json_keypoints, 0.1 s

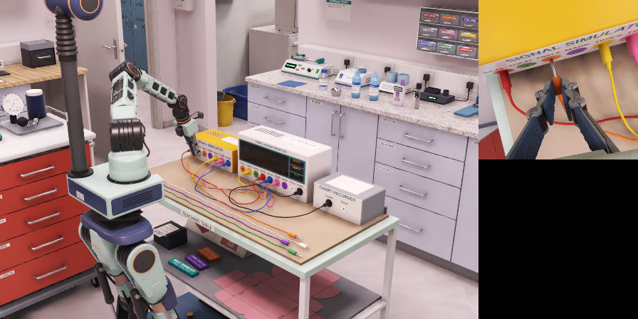R 612 358 74, 34 1 -94, 0 -100 -1, 13. Base. Camera -983 -1633 1036, 64 68 -36, 73 -69 0
{"arm": {"points": [571.2, 356.6, 186.4, 612.1, 374.0, 73.7, 612.0, 341.5, 73.4]}, "base": [0.0, 0.0, 0.000]}

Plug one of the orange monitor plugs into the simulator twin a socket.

{"arm": {"points": [576.1, 356.1, 186.3, 617.0, 367.2, 73.7, 617.0, 347.2, 73.4]}, "base": [0.1, 0.0, 0.000]}
